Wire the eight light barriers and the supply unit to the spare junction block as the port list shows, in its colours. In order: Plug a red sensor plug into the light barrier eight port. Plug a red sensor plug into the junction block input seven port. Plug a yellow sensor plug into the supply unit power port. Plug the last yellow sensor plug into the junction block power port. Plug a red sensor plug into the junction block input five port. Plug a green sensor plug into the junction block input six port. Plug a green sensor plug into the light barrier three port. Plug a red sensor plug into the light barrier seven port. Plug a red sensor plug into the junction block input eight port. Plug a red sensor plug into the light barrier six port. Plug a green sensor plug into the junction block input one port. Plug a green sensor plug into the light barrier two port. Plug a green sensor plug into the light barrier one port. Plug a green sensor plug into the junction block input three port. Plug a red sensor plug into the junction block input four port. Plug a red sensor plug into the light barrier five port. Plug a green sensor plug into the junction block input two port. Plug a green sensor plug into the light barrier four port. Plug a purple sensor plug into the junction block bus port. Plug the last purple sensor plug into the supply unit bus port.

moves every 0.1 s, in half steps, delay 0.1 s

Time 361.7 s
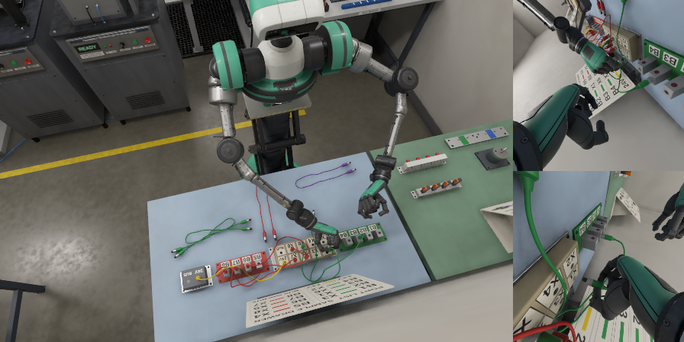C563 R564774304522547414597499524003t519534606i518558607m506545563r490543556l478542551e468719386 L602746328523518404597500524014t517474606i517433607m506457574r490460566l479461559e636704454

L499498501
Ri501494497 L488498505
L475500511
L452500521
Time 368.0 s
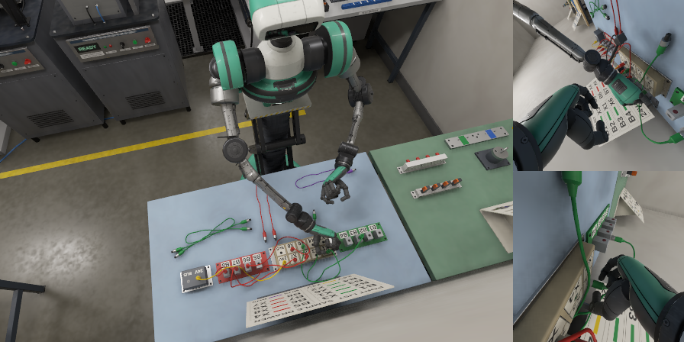C563 R563781304521547414597499524016t517525607i517568608m506544567r490541560l478541553e473719387 L569745343524517404597500524014t517474606i517433607m506457574r490460566l479461559e610740472

Rm500500505r500500502l500500503
Rm500499504r500500502l500500502
Rr500500502l500500502
Rr500500502
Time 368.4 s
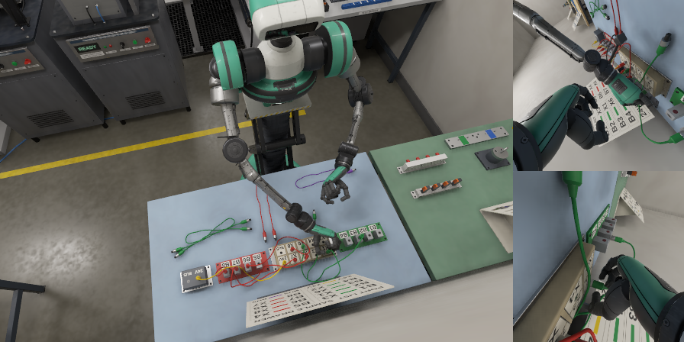C563 R563782304521547414597500524014t517526607i517568608m506543574r490541563l478540558e473719387 L569745343524517404597500524014t517474606i517433607m506457574r490460566l479461559e610740472

R500492500m500500501r500500502
R500482500
R498464504503500500500r500499501
R495446512507500502500r500499501
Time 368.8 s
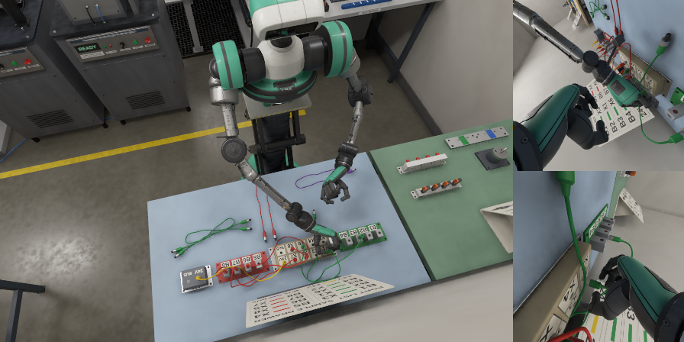C563 R563778304521548415597500524014t517526607i517568608m506543574r490541565l478539559e470719386 L569746343524517404597500524014t517474606i517433607m506457574r490460566l479461559e610740472

R494430529514500504500
R489424550520500504500
R482428570524500506500
R478442584525498507500
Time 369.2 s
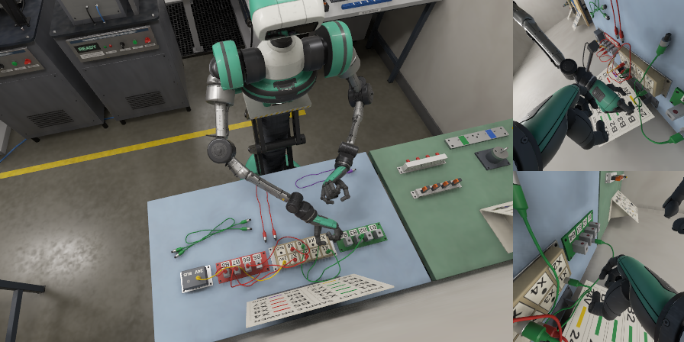C563 R561764314519558421597500524014t517526607i518568608m506543574r490540566l478539559e456716384 L569746343524517404597500524014t517474606i517433607m506457574r490460566l479461559e610740472

R483462580522498507500
R487478560517500504500
R492490536510500502500
R503494524506498500500
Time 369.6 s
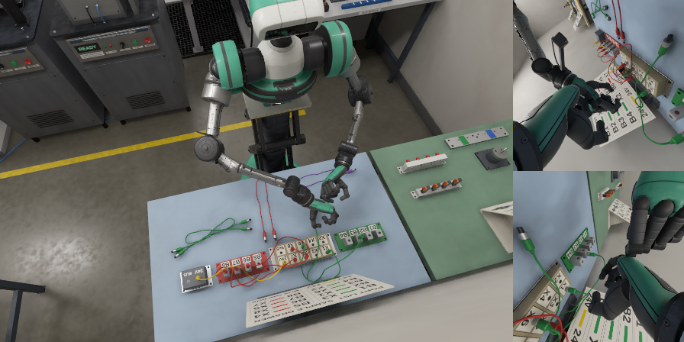C563 R556759325517568428597501523014t517526607i518568608m506543574r490540566l478539559e449714385 L568745344523517404597501523014t517474606i518434606m506457574r490460566l479461559e611740473

Li499498502
R508494515
Li499498503
B500501504
